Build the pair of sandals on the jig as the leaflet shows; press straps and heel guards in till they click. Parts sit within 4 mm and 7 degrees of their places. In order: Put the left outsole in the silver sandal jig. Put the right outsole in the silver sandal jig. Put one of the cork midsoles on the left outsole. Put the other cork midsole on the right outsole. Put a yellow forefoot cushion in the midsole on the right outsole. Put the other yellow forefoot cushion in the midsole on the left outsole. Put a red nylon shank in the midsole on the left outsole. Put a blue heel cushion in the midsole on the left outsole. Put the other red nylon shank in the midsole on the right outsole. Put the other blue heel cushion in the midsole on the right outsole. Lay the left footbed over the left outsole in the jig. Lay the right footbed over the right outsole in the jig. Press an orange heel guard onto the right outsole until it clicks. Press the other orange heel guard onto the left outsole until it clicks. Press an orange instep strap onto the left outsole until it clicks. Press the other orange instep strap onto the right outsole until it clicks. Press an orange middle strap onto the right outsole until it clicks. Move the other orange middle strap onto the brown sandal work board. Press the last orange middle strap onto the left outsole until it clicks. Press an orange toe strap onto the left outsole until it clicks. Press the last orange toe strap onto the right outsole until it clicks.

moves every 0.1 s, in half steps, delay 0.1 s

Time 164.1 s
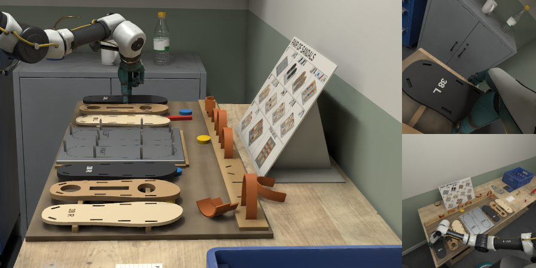C516 R449620751500600500493500600096t515490624i524602625m506604625r490540566l479539560e391568679

hold
Rt500507501i500496500m500494500
Rt500513501i500490500m500488500
Rm500488500
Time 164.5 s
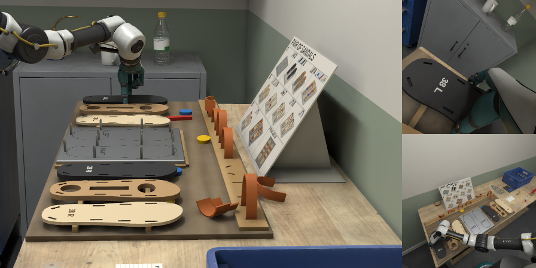C516 R449621751500600500493500600096t515491624i524601626m506603625r490540566l479539560e391568679

Rt500500501i500504499m500501500
Rt500515503i499501501m500494500r500500498l500500499
Rt501531502i499490503m500485500r500500497l500500497
Rt501545499i499480503m500478498
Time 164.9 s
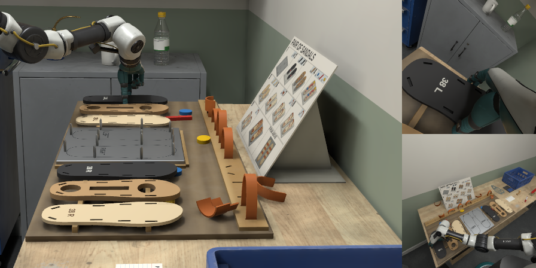C516 R449621751500600500493500600089t515495625i524600626m506598625r490540566l479539560e391568679

Rm500477498r500500497l501500497
Rt501541497i499482502m500476498r500500497l501501497
hold
Rr500500497l500500498
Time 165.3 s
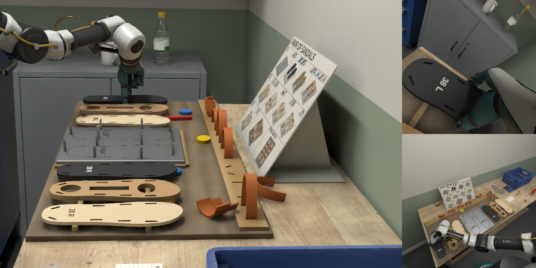C516 R449621751500600500493500600079t515502626i524595627m506596625r490540562l479539556e391568679

Rl500500498
R496486498r500501497l500500498
R497470496
R499456479r500501498l500501498
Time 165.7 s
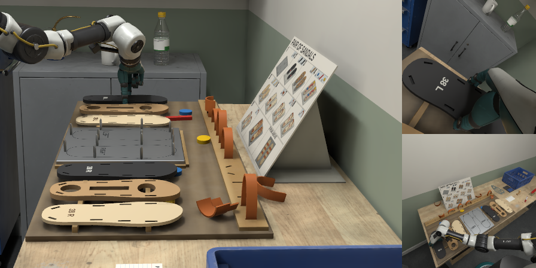C516 R449620751500600500493500600077t516503626i524595627m506596625r490540559l479540553e391568679

R502454450
R502460417500502500500
R504464393m499477498r500501499l500501499
R505470383
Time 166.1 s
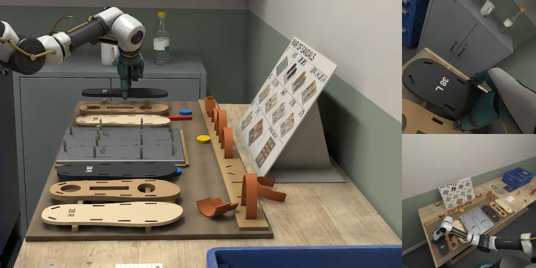C516 R450613741500600500494500600077t516503626i524595627m506596625r490541557l478541551e390574673

R506474381
R506478381t500537497r499501499
R506478381
R507482379
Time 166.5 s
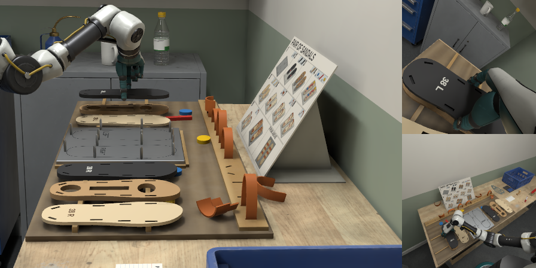C516 R452609718501600501494499600077t515503626i523595627m506596625r490542556l478542551e392584656

R507482379
R506486376
R507486379
R507490379
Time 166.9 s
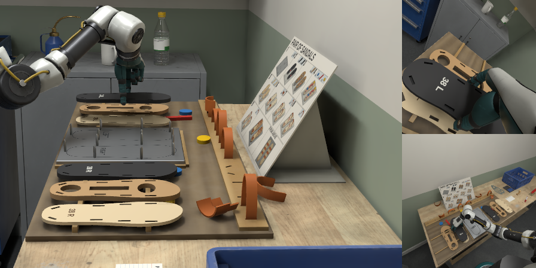C516 R454606695501600500494500600077t515503626i523595627m506596625r490542556l478542551e397586631

R507490379
R504494380
R503498386
R502508408
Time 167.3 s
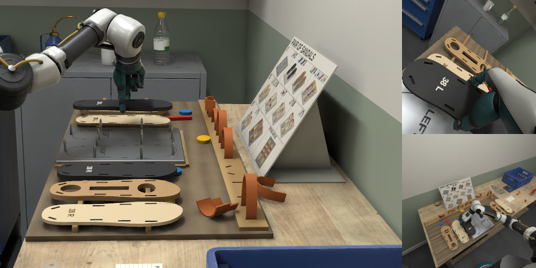C516 R455606672500600500494500600077t515503626i523595627m506596625r490542556l478542551e401576600

R503516437
R500516467
R501508489
hold
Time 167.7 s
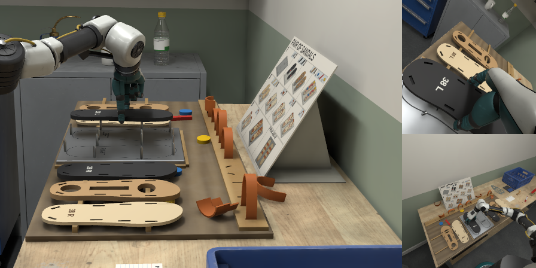C516 R456609661500600500494500600077t515503626i523595627m506596625r490542556l478542551e402563583

hold
R497496501
R497498501
R501510498
R504524497500498500500
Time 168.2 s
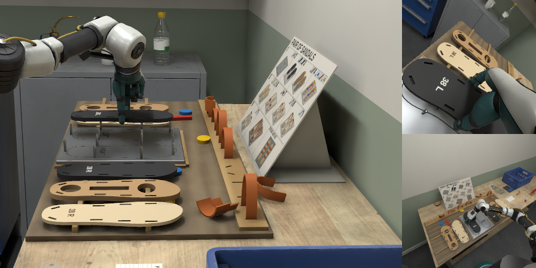C516 R456609661500600500494500600077t515503626i523595627m506596625r490542556l478542551e402563583

R503534499
R502536501
R499532502
R497528501t499527499i499487501m500482499
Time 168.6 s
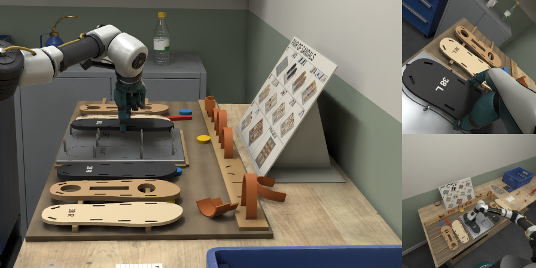C516 R457615660500600500493500600077t515503626i523595627m506596625r490542556l478542551e400568586

R497514501t500509501i500496501m500494500
R497504501t500499500i500502500m500501500
Rt501499500i500503499m500503500
hold
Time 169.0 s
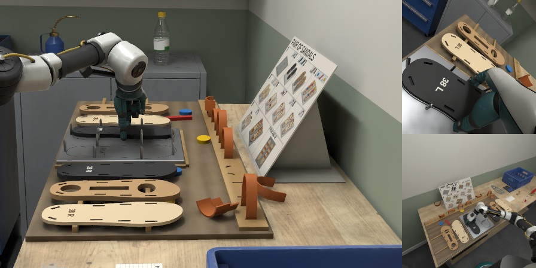C516 R457619660500600500493500600081t515500626i523596627m506596625r490542556l478542551e399570587

hold
hold
Rt500504501i500501500m500501500
Rm500502500
Rt500505501
